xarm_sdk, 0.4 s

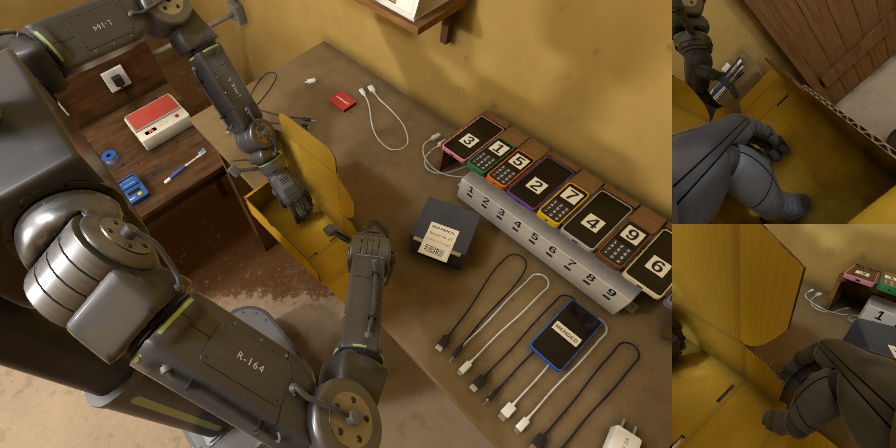R 438 -176 898, -18 44 -88, 97 22 -9, 29, tips 12 18 104, 17 60 105, 3 60 105, -11 61 102, -24 63 92. L 386 10 865, 0 -1 -100, -1 100 -1, 46, tips 13 -10 105, 18 -69 106, 4 -68 105, -11 -69 102, -23 -71 92. Base. Camera 167 -533 1668, 29 46 -84, 77 -64 -9
right.set_servo_cartesian([437.7, -175.7, 897.6, -174.3, -27.5, 99.9])
right.set_gripper_position(311)
right.move_thumb(12.4, 18.3, 104.2)
right.move_index(17.3, 60.5, 105.2)
right.move_middle(3.2, 60.3, 105.0)
right.move_ring(-10.8, 60.8, 102.3)
right.move_little(-23.5, 63.2, 91.7)
left.set_servo_cartesian([386.1, 10.0, 864.9, -179.5, 0.0, -179.5])
left.set_gripper_position(482)
left.move_thumb(12.9, -10.2, 104.5)
left.move_index(17.8, -68.6, 105.7)
left.move_middle(3.7, -68.4, 105.3)
left.move_ring(-10.8, -68.7, 101.7)
left.move_little(-23.4, -70.7, 92.1)
base.move(0.0, 0.0, 0.0)

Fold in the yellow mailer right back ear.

right.set_servo_cartesian([400.0, -160.9, 895.7, -174.6, -23.9, 100.5])
right.set_gripper_position(310)
right.move_thumb(12.8, 18.4, 104.0)
right.move_index(18.1, 60.5, 105.3)
right.move_middle(3.6, 60.6, 105.2)
right.move_ring(-10.8, 60.7, 102.3)
right.move_little(-23.5, 63.4, 91.8)
left.set_servo_cartesian([384.9, 10.4, 852.6, -179.6, 0.0, -179.6])
left.set_gripper_position(490)
left.move_thumb(13.5, -12.6, 104.8)
left.move_index(18.5, -70.8, 105.8)
left.move_middle(3.4, -72.6, 106.3)
left.move_ring(-10.7, -68.3, 101.7)
left.move_little(-23.4, -70.2, 92.1)
